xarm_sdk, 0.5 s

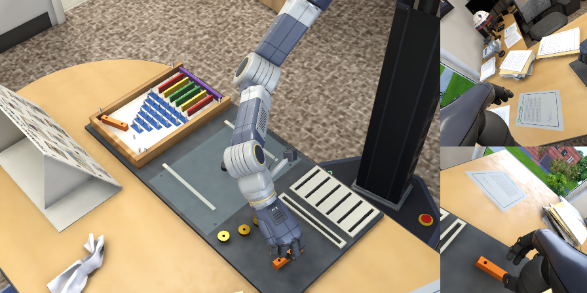R 580 -6 75, 1 3 -100, 31 95 3, 21, tips 15 29 124, 24 65 125, 6 65 125, -10 40 66, -21 39 59. L 371 335 413, 0 0 -100, -100 0 0, 96, tips 15 12 123, 21 -106 124, 4 -106 125, -13 -107 122, -28 -104 102. Base. Camera 1179 297 1189, -52 -40 -76, -58 82 -4
right.set_servo_cartesian([580.2, -5.6, 74.8, 178.0, 0.0, 162.2])
right.set_gripper_position(183)
right.move_thumb(14.8, 28.9, 124.1)
right.move_index(23.9, 64.5, 125.1)
right.move_middle(6.5, 64.5, 125.1)
right.move_ring(-9.7, 40.4, 66.0)
right.move_little(-21.2, 39.1, 59.3)
left.set_servo_cartesian([370.7, 334.7, 413.0, 179.8, -0.2, -90.0])
left.set_gripper_position(850)
left.move_thumb(15.0, 12.0, 123.1)
left.move_index(21.1, -105.6, 124.2)
left.move_middle(4.0, -106.2, 125.3)
left.move_ring(-12.5, -106.9, 121.5)
left.move_little(-28.1, -104.4, 102.2)
base.move(0.0, 0.0, 0.0)

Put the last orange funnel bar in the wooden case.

right.set_servo_cartesian([580.9, -6.3, 47.8, 178.0, 0.0, 162.2])
right.move_thumb(14.9, 28.7, 124.1)
right.move_middle(6.4, 64.3, 125.0)
right.move_ring(-9.8, 40.2, 65.3)
right.move_little(-20.9, 39.0, 59.3)
left.set_servo_cartesian([370.8, 334.8, 413.0, 179.8, -0.2, -90.0])
base.move(-0.2, 0.0, 0.0)
